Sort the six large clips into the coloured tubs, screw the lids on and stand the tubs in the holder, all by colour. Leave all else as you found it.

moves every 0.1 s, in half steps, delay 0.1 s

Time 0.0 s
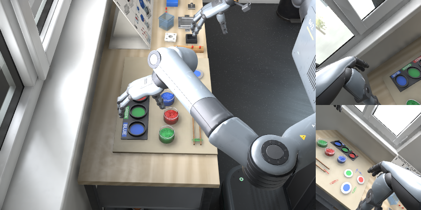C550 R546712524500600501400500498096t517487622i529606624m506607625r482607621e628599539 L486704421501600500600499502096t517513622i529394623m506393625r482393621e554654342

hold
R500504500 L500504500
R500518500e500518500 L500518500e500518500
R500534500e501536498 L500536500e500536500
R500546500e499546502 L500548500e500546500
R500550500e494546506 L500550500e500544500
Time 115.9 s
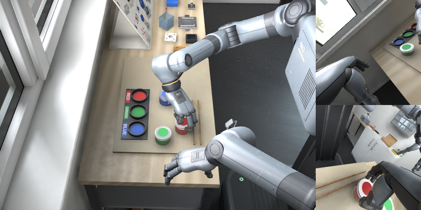C550 R520750444501600499542499409052t515509623i526577624m506578624r487542557e570717524 L521728378500600500600500493096t517513622i529394623m506393625r482393621e601656310

R501510498500606500500e582544534
R498510499498614499500t505526497m500489498r500501499e585546525
R498510499498616499500e583550505
R498510499498618499500e578554478
R498510499500616500500e567558453
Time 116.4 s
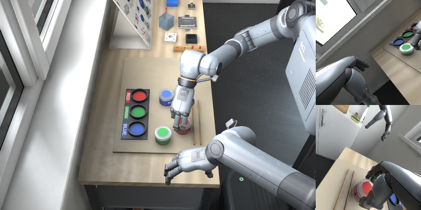C550 R520750444500600499444499417052t516509623i526577624m506578624r486543556e590729527 L521728378500600500600500493096t517513622i529394623m506393625r482393621e601656310

R498510499500616500500
R497510501500616500500
R497510501501616498500
R497510501501614498500
R497510501502598501500
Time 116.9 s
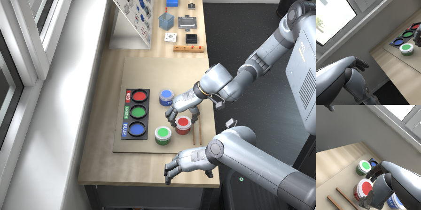C550 R519750444500600499400500509052t516509623i526577624m506578624r486543556e597741503 L521728378500600500600500493096t517513622i529394623m506393625r482393621e601657310

R500510500502576501500
R500508500500544500500
hold
hold
R500504500501500498500t504520498i499490499m500491498
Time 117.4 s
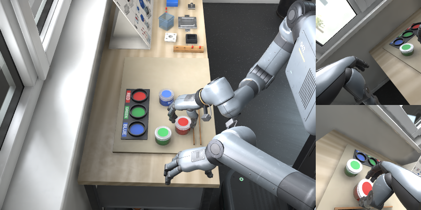C550 R519750444499600500410499544052t516509623i526577624m506578625r486543556e596742493 L521728378500600500600500493096t517513622i529394623m506393625r482393621e601657310

R500500500t501507500i500497500m500497500
Rt499499500i500501500m500501500
Rt499499500i500501500
Rt500499500i500502500m500502500
R500500500500496500500t500498500i500502500m500502500
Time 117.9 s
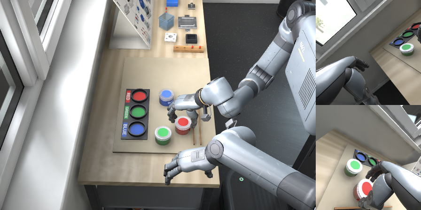C550 R519750444499600500410499544056t516507623i526579625m506580625r486543556e596742493 L521728378500600500600500493096t517513622i529394623m506393625r482393621e601657310

R502496501502472501500t500495500i501507500m500507500r500499502e500496535
R504492505502442501500t501494500i501509500m500509500r500498506
R504492505500414500500t501498500m500507500r500497506
R502494504498394499500t501501500r500498506
R502494501498386499500r500499505
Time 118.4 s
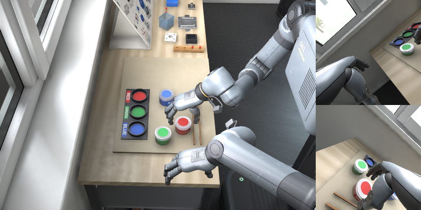C550 R520749444500600501401500485070t516502624i527589625m506589625r487540563e597739509 L521728378500600500600500493096t517513622i529394623m506393625r482393621e601656310

R500496500498386499500t500502500
R500498500497384501500
R500498500497384501500t500501500r500500501
R499498502497386501500
R499496502497386498500e423450513
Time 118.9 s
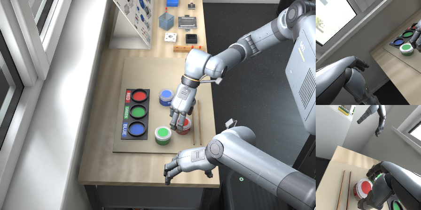C550 R520749444500600501466501406068t517504624i527589625m506589625r487540566e586727527 L521728378500600500600500493096t517513622i529394623m506393625r482393621e601656310

R500496500497384498500
R498498499498388499500
R498506499498404499500
R500512500498426499500
R500512500498458499500
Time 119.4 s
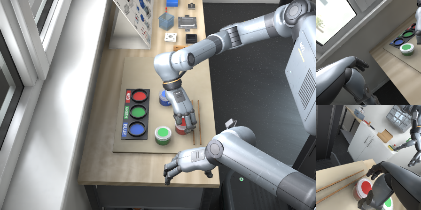C550 R520750444501600499555499416068t517504624i527589625m506589625r487540566e567717521 L520728378500600500600500493096t517513622i529394623m506393625r482393621e601657310

R500506500501486498500
hold
R500500500500500500500
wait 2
Rt500503500i500497500m500497500
Rt500509500i499492500m500492500
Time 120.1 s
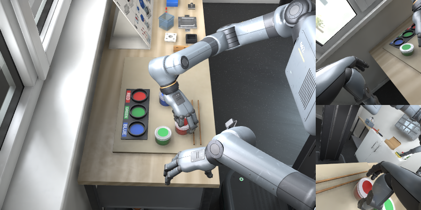C550 R520751444502600499560499420067t517505624i527588625m506589625r487540566e566716520 L521728378500600500600500493096t517513622i529394623m506393625r482393621e601657310

Rt500512500i499488500m500488500
Rt500512500i499488500m500488500
Rt501504500i500499500m500499499
Rt502516498i500495499m500496498r500501498
Rt502528496i499490499m500491497r500500497
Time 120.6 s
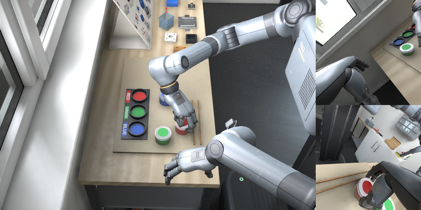C550 R520751444502600499560499420055t517511624i527582625m506582624r487540566e566716520 L521728378500600500600500493096t517513622i529394623m506393625r482393621e601657310

Rt502529495i499486498m500487497r500500497
R500500500500504500500t502530494i499483498m500484497r500500497
R500502500500528500500r500500497
R500504500499556502500r500500497
R500506500499584502500r500500497e566536534
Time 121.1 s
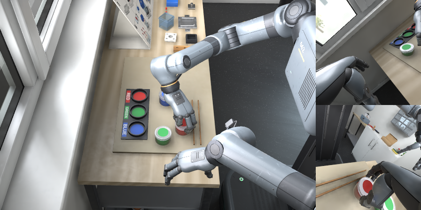C550 R520751444501600499543499410052t515512624i527581625m506581624r487540561e570718523 L521728378500600500600500493096t517513622i529394623m506393625r482393621e601657310

R499506502500602500500
R499506502500610500500t504529494r500501498
R497508501500614500500e585548506
R499510502500614500500e581556480
R499512502500614500500r500501498e572556456
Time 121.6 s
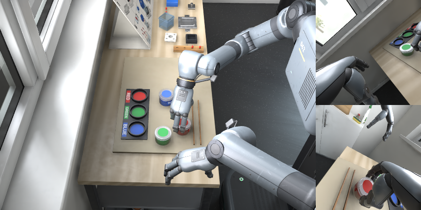C550 R520752444499600499447499415052t516512623i527582625m506581624r487541558e591730526 L521728378500600500600500493096t517513622i529394623m506393625r482393621e601657310

R499514502501612498500e558552437
R499516502501612498500
R497518501503614499500
R499520502503614499500
R499522502502612497500e487514416
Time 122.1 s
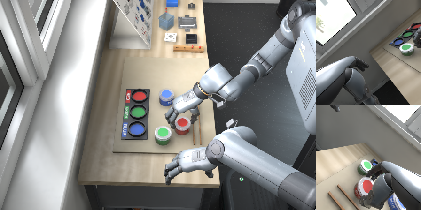C550 R519752444498600499400498503052t515512623i527581625m506581624r487542556e600742504 L521728378500600500600500493096t517513622i529394623m506393625r482393621e601656310

R501524503502610497500e471504418
R500522504502596497500e480500419
R502522504502574497500
R503522502502544497500
hold
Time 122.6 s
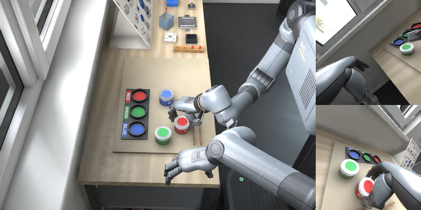C550 R519752444497600501428497569052t512513623i527580624m506582624r487542556e595741486 L521728378500600500600500493096t517513622i529394623m506393625r482393621e601656310

hold
hold
Lm500507500r500502500
Lm500533495r502520501
Lm500555474r504551488
Li500501500m500550458r505561459
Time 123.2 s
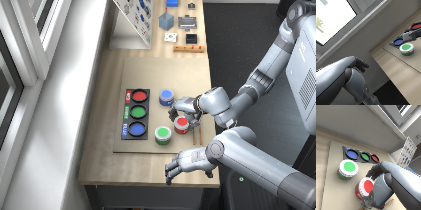C550 R519752444497600501428497570052t512513623i527580624m506582624r487542556e595741486 L521728378500600500600500493091t517513622i529394623m506417622r483407622e601656310

Lm500527462r503542450
Lm500508479
Lm500503492
Lm500501495r500500494
R503520502t505522497i499489499m500488498r500501500 Lm500500496r500499496
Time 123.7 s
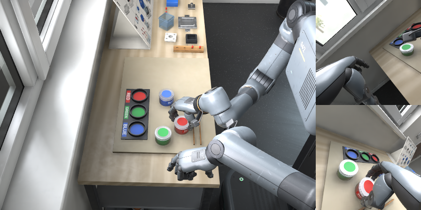C550 R519752444497600501428497570052t512513623i527580624m506582624r487542556e595741486 L521728378500600500600500493071t517513622i529395624m506457578r487461571e601656310

R502510501t502508500i500496500m500496500r500501500 Lr500499497
R500502500t500499500i500501500m500501500r500499500
R500502500t500499500i500501500r500499500
R500502500499502497500t500499500i500502500m500501500
Rt500499500i500502500m500502500
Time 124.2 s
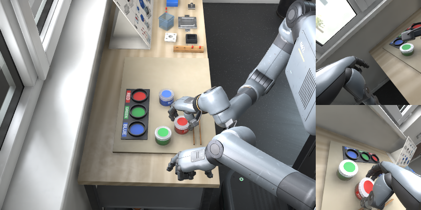C550 R519752444498600501429498570056t512510623i527582624m506584624r487542556e594741485 L521728378500600500600500493071t517513622i529395624m506456575r487460567e601657310

R500498500t501494500i501505500m500506500r500500502
R500484500500496500500t503490500i501510500m500511500r500499505e503500490
R500470500500486500500t504492500i501507500m500507500r500499507e506500490
R500468500500458500500t503496500m500502500r500499506
R500472500498432499500t502500500r500499505
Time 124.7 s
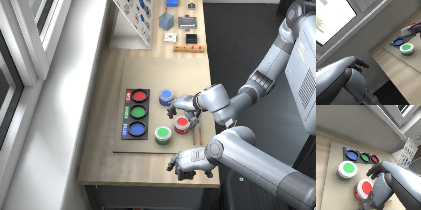C550 R519748444499600501423499564075t515501623i528591625m506594624r487541562e595741485 L521728378500600500600500493071t517513622i529395624m506456575r487460567e601656310

R502484501497420501500e504502579
R502494501497416501500r500500502e502496592
R502500501498414499500
R500500500498414499500
R500500500497416501500
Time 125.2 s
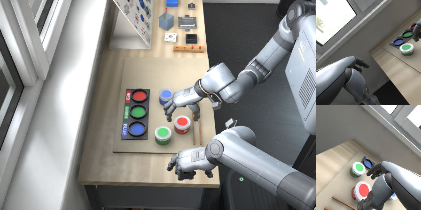C550 R519745444500600500400500493074t516501623i528591625m506593624r487540566e596740506 L521728378500600500600500493071t517513622i529395624m506456575r487460567e601656310

R500500500497416501500
R499500502497416501500
R499500502497416501500
R500502500498414499500
R500504500498418499500
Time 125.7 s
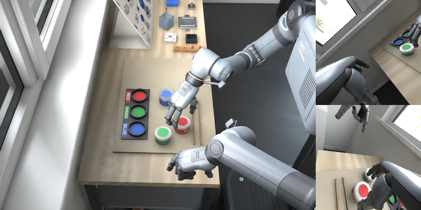C550 R519745444501600499436500424074t516501623i528591625m506593624r487540566e591733520 L521728378500600500600500493071t517513622i529395624m506456575r487460567e601656310

R500510500498434499500
R500516500498452499500
R499512502498474499500
hold
R500500500
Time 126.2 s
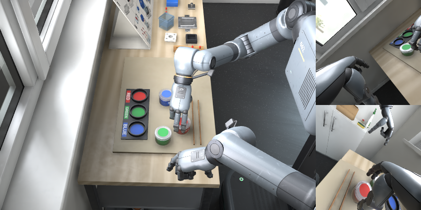C550 R519747444502600499476499403074t516501623i528591625m506593624r487540566e585729523 L521728378500600500600500493071t517513622i529395624m506456575r487460567e601656310

hold
R500504500t501505500i500496500m500497500 Lt500497501i499508502
R501520503501500503500t501511500i499491500m500492500 Lt500492502i499513502
R499534506500498504500t500514500i499487500m500488500 Lt500488502i499514501
R500526504t500512500i499488500m500488500 Lt500490501i500504500
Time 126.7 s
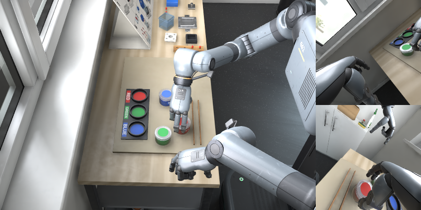C550 R519751445500600499477499403057t517510623i527583625m506585625r487540566e587729524 L521728378500600500600500493057t517505624i528408625m506456575r487460567e601656310

Rt500500501i500499500m500497500 L501500503503500499500t500496500i500503500
Rt501509500i500495500m500498499r500500499 L501500510514498499500t500498500
Rt502520498i499491499m500494498r500500497 L503500523531494499500t500497500
R501502503t502528495i499487499m500490498 L506498541553488501500
Rr500500497 L509498556571484502500t500497500
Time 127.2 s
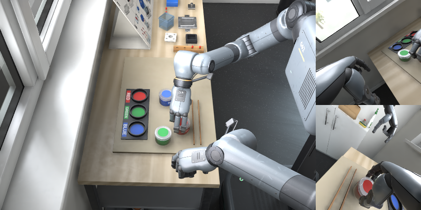C550 R519752445500600498477498403053t517513624i527582625m506582624r487540564e587730524 L521728384500597522600501498049t517498624i527410625m506456575r487460567e604655310

Rt502527495i499484498m500488498r500500497 L510498562581484504500t500497500i500504500r500500499
R500500500r500500497 L510500562580484505500t500500499i500500499
R500494500r500500497 L509502552566486506500t500496500i500503500
R500486500500498500500 L510502543552490507500t499500500i500498500
R500480500r500501497 L508502537542494508500i500499500
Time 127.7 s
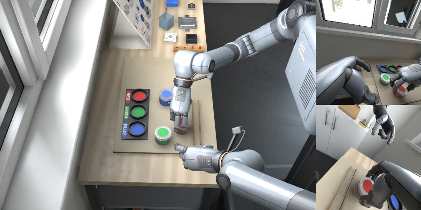C550 R519751445500600498478498403052t516513624i527582625m506582624r487540560e587729524 L524727401489565575599502512044t517495624i527413625m506456575r487460566e607660308

R500478500500496500500 L508502535540492507500t500502500
R500462500502490501500 L506500541546490509500e542646499
R499444502501484503500t503527495r500501499 L505502547554488511500
R500432504501478503500 L502506552556486512500
R499428513502456508500e454468499 L494508573547488511500
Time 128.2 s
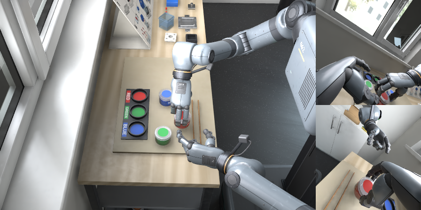C550 R519739445499600499489499401052t516513624i527582625m506582624r487542557e580725524 L525726414478525594598503522046t517496624i527411625m506456575r487460566e618699311

R498426520501434514500 L485508596536492510500e523672606
R496428523499424518500 L479506603521494508500e499638608
R496434523497428517500 L475506597e485600600
R497448517497442512500e459456506 L478504585e481574591
R498464511498460508500e470456515 L482504573e485556584
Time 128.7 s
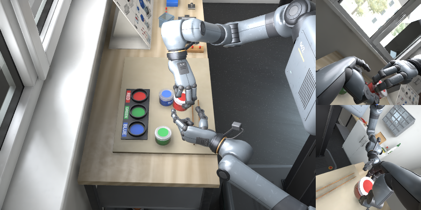C550 R518721450486599493548501412052t516513624i527582625m506582624r487542557e567714525 L520727439473506596596504527046t517497624i527411625m506456575r487460566e619732338

R499482506498480503500e486472512 L484504558e489540570
L488502544e494528554
L495502525e498514531
Le500504512
L500500500501500498500
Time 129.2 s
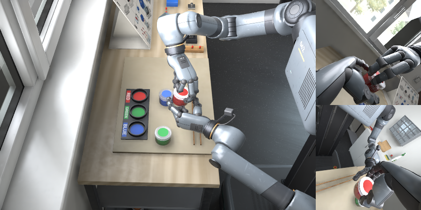C550 R517719451485599491556501417052t516513624i527582625m506582624r487542557e566710526 L517728449473507596596504527046t517497624i527411625m506456574r487460566e618739350

Lm500500501
Rt504528495m500487498r500501499 Li500501500
Rt504529494i499483498 Lt500495500i499507500
R500498500500498500500 L501498498500502500500t500490500i499512500
Rt503530494m500487497 Lt500490500i499512500
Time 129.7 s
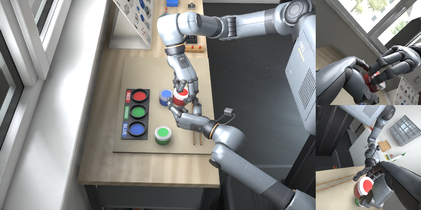C550 R518719451485599491556501417052t517513624i527582625m506581625r486543556e565710526 L517728449474507596596503526039t517492624i527418625m506456575r487460566e617738349

L500500500t500491500i499512500
R500500500 Lt500502500i500502500
Lt501490499i499512498m500500498r500500499
Lt501478497i498522495m500500497r500500497
Lt502472495i498528492m500500497
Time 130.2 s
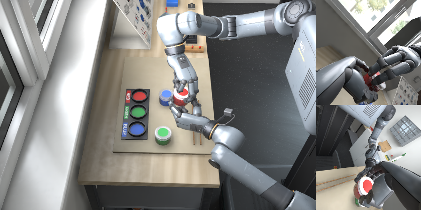C550 R518719451486599491556501417052t517513624i527582625m506581625r486543556e565710526 L517728449474507596597503526032t517488624i526423625m506456573r487460565e617738349

Lm500500497r500500497
Lt503471494i497531491m500500497r500500497
R500498500497508501500 Lt504471494m500500497r500500497
R500498500496518500500 Lm500500497r500500497
R500498500495524497500
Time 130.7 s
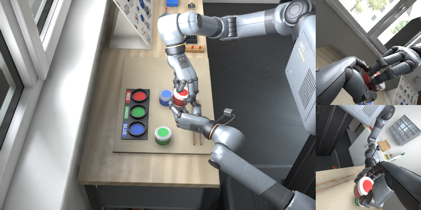C550 R518719451485598491551500414052t517513624i527582625m506581625r486543556e567711527 L517728448474507596597503526031t515486623i526422625m506456569r487460560e617738349

R500498500495526497500 Lm500500497r500499497
R498498499497528498500
R498500499497528498500 Lt505474495m500500497
R498498499495528497500 Lr500499499
R500498500495528497500t508530494
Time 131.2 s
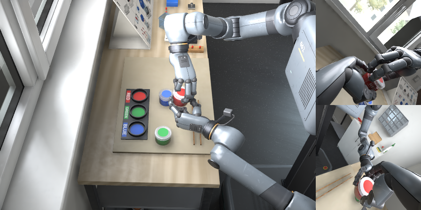C550 R518719451485598491530496405052t513513623i527581625m506582625r486543556e571714530 L517728449475507597597503525030t516485623i526421625m506456565r487459557e616738348

R497498501497522498500 Lm500499499r500499499
hold
hold
R498500499497512501500 L501500498500494500500
R498500499497522501500 L501500498499494502500
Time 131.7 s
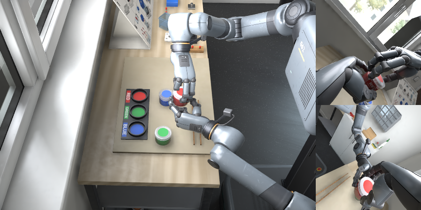C550 R517719450485598490519493402052t514513623i527582625m506582625r486543556e574715531 L517728449475507596597502525030t516485623i526421625m506455564r486458556e616738349

R499498502497522501500t509530494 Le521512524
R499498502498522499500
R496500502497522498500
R497500501497520498500
R499500502
